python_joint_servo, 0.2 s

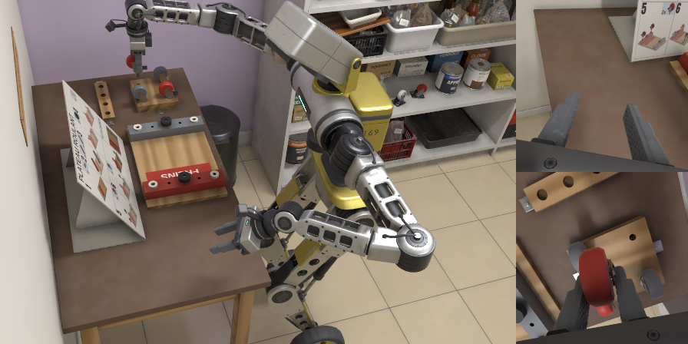R joints 87 55 -74 59 -99 101 7, 520 -465 972, 1 -1 -100, -9 -100 0, 26. L joints 103 103 -110 137 -115 37 22, 403 305 969, 73 -30 -61, -37 -93 0, 50. Torso joints 378. Base. Camera 628 1261 2169, -22 -68 -70, -97 23 8
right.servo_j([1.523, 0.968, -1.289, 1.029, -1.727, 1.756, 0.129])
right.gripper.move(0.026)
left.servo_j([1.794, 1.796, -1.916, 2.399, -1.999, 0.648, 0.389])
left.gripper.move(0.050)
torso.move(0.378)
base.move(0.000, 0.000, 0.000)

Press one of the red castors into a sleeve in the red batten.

right.servo_j([1.498, 0.945, -1.274, 1.174, -1.705, 1.772, 0.453])
right.gripper.move(0.016)
left.servo_j([1.794, 1.797, -1.916, 2.400, -1.999, 0.647, 0.388])
